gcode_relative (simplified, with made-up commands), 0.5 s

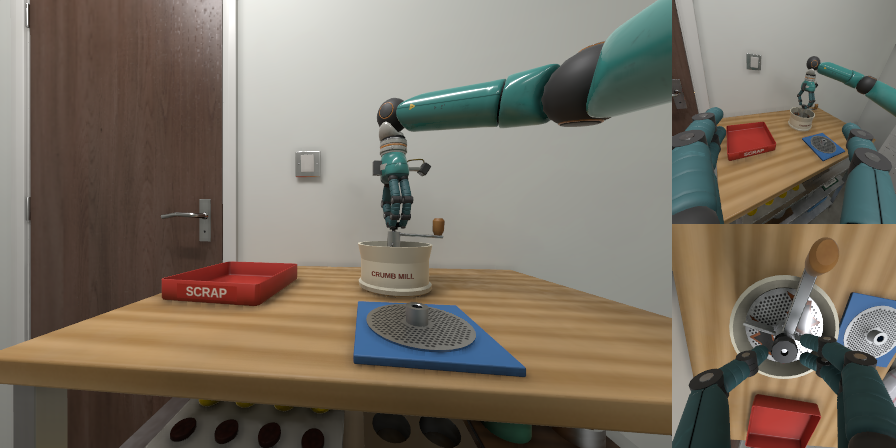R 579 -366 149, 0 0 -100, -94 33 0, 34, tips 0 -26 145, 12 26 147, -12 25 147. L 440 179 318, 48 -87 -7, -87 -49 8, 126, tips 0 75 145, 12 -74 147, -12 -74 147. Base. Head -25 0. Camera 179 -38 143, 91 -42 0, -42 -91 0

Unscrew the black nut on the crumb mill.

T1 G91 G1 X-2.1 Y-1.5 Z0.6 A-0.4 B-0.2 C-56.2 S34.6
